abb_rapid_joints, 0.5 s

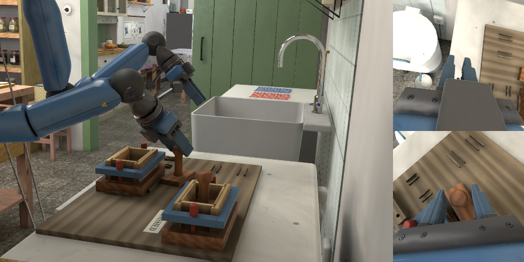R joints -24 10 102 23 -74 149, 536 78 97, 38 57 -72, 83 -55 0, 47. L joints 31 3 125 21 -89 -23, 513 380 168, 68 -1 -73, 0 -100 1, 17. Torso joints 712. Base. Camera 825 -974 397, -22 95 -23, 97 24 4
T_ROB_R: MoveAbsJ [-24.0,9.7,102.2,22.5,-74.4,148.7], vmax, fine, tool0;
T_ROB_R: g_MoveTo 46.9;
T_ROB_L: MoveAbsJ [30.6,2.5,125.4,20.7,-89.3,-23.1], vmax, fine, tool0;
T_ROB_L: g_MoveTo 17.1;
Set_torso [712.3];
Set_base [0.0,0.0,0.0];

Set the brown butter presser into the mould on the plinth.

T_ROB_R: MoveAbsJ [-23.8,9.8,101.6,23.0,-74.2,147.9], vmax, fine, tool0;
T_ROB_R: g_MoveTo 6.9;
Set_base [-0.1,0.0,0.0];
